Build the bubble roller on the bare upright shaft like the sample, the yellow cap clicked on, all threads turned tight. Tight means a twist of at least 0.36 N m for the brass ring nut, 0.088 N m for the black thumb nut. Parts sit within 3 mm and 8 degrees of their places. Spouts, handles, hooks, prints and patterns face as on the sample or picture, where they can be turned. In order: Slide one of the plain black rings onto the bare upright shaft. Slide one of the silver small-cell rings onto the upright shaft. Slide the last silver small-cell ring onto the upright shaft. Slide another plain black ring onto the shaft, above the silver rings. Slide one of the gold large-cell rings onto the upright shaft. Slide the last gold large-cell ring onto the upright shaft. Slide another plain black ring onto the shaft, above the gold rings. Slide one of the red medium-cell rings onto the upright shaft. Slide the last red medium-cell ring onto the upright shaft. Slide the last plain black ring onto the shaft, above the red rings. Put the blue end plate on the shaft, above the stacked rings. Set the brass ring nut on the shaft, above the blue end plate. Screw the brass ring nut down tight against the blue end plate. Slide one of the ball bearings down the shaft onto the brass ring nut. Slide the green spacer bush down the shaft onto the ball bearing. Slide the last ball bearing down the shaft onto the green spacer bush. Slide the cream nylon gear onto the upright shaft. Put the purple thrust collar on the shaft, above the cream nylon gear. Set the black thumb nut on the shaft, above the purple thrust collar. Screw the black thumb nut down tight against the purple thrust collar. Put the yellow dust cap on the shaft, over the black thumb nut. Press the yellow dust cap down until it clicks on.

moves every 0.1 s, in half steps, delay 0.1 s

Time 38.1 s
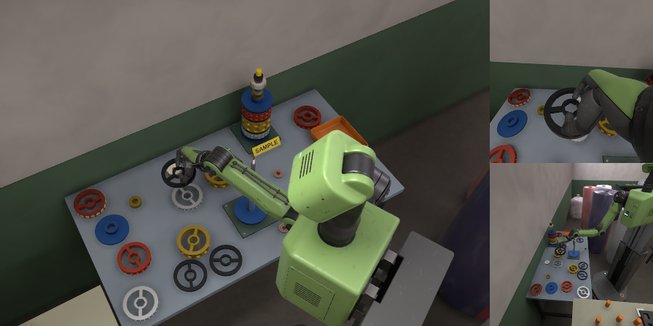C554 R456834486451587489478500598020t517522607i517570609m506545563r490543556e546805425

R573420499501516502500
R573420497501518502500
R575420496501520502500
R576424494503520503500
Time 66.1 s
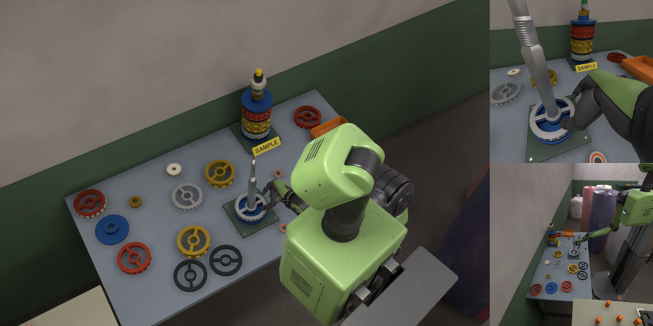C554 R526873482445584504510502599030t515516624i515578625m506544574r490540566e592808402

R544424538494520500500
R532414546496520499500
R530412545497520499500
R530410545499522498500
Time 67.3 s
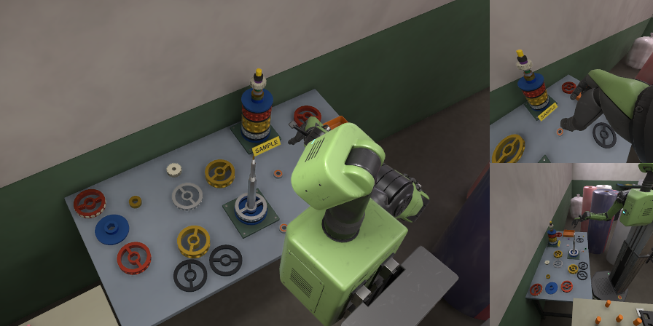C554 R549816509458585532560500580030t515516624i515578625m506544574r490540566e613793429

R520444521506518498500
R510470511
hold
R502500499
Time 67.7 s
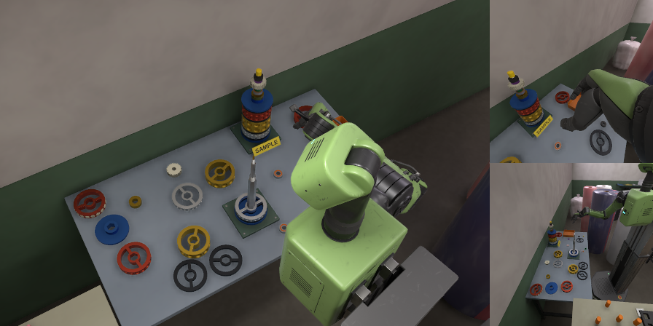C554 R552806513463584538568497573030t515516624i515578625m506544574r490540566e612789437

hold
R500500500
B500500507
B500500518
B500500532
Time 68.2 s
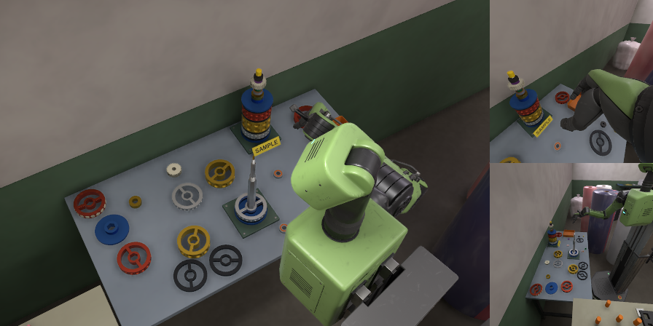C554 R552806513462584538568497573030t515516624i515578625m506544574r490540566e612789437

R496500499 B500500543
B500500553
B500500562
B500500569
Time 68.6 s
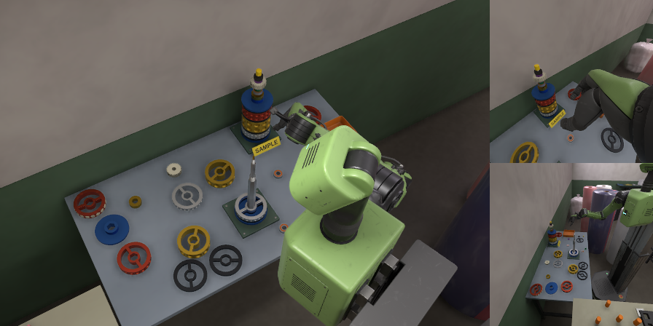C554 R532806512458584533558497581030t515516624i515578625m506544574r490540566e601789444

R497498499 B500500573
B500500575
R497500499 B500500574
B500500573
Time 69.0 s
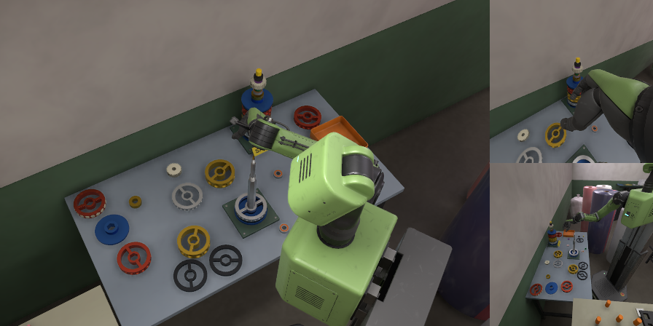C554 R498806503452585523539497592030t515516624i515578625m506544574r490540566e580789452

B500500568
B500500561
B500500552
R503500501 B500500542
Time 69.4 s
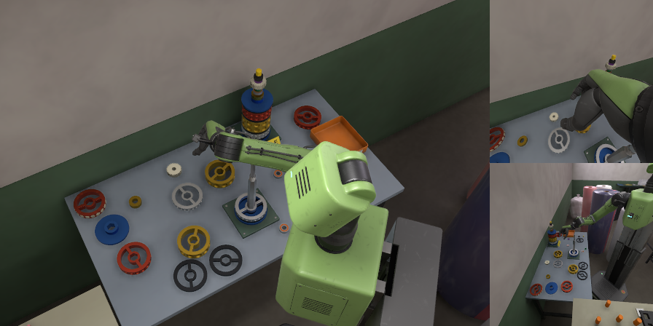C554 R468806489448585513519497598030t515516624i515578625m506544574r490540566e559789456

B500500530
B500500518
R502500499
R503500501500502500500
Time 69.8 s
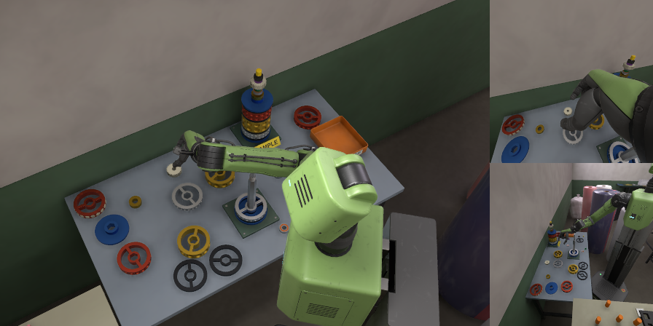C554 R456806480447585508509497600030t515516624i515578625m506544574r490540566e550789457

hold
R500500500500500500500
R499500498
hold
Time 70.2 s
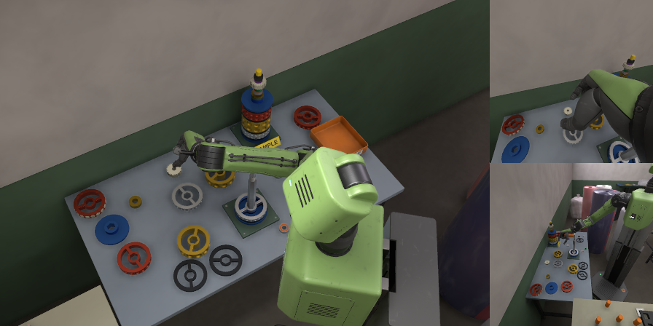C554 R456806480447585508510497599030t515516624i515578625m506544574r490540566e550789457

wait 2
R500502500
R500510500e500510500
R500520500e500522500
R500528500e498530501
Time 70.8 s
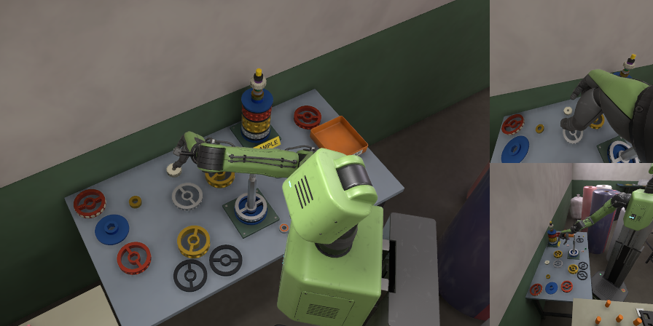C554 R456807480447585508510497599030t515516624i515578625m506544574r490540566e550790457

R499534498e500536500
R499544498e501542497
R499552498e501546497
R500552500e501546497
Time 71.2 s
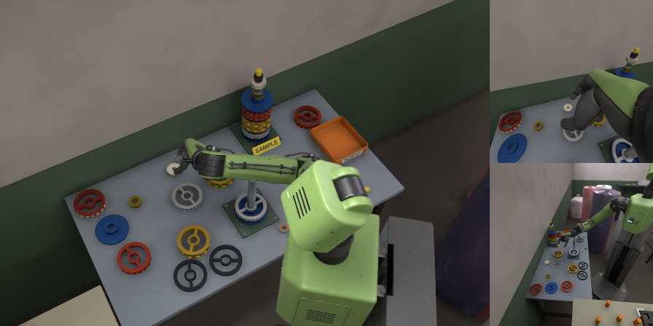C554 R456816480447585507510497599030t515516624i515578625m506544574r490540566e550798457

R499548498e502544499
R499546498e500544500
R499544498e500544500
R499546498e500544500
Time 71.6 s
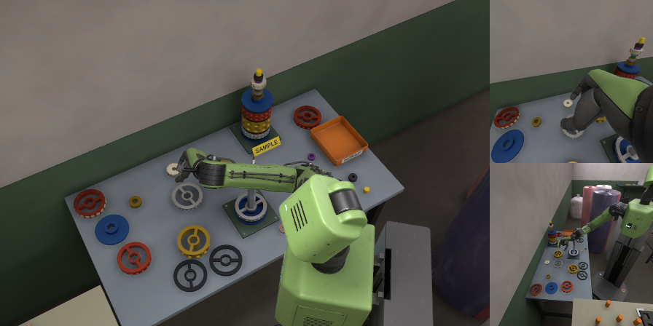C554 R456827480447585507510498600030t515516624i515578625m506544574r490540566e550808456

R497544499e500544500
R498544501e500544500
R500544500e500544500
R499544498e500544500
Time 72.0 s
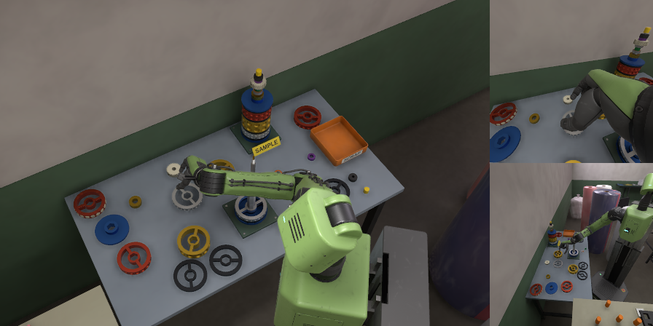C554 R456837480447585507510497600030t515516624i515578625m506544574r490540566e550818456

R499544498e500544500
R499544498e500544500
R499546498e502544499
R500546500e500544500
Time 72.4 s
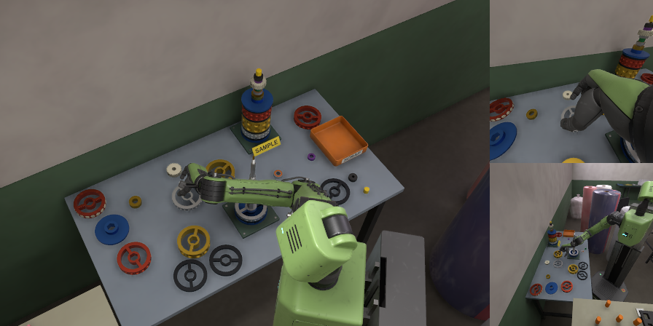C554 R456847480447585507510498600030t515516624i515578625m506544574r490540566e550828456

R500546500e500544500
R499544498e500544500
R499544498e500544500
R499542498e500544500
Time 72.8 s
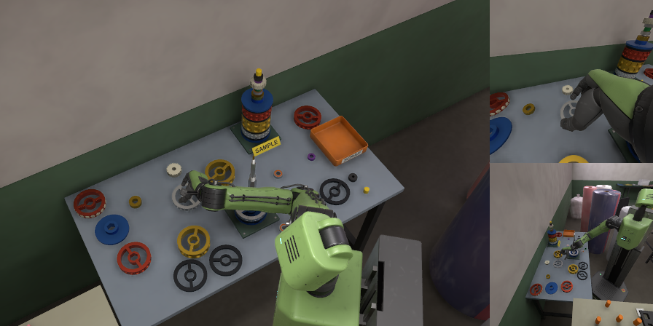C554 R456857480447585507510498600030t515516624i515578625m506544574r490540566e550838456

R500546500e500544500
R498546501e500544500
R499540498e498544501
R499530498e494540502
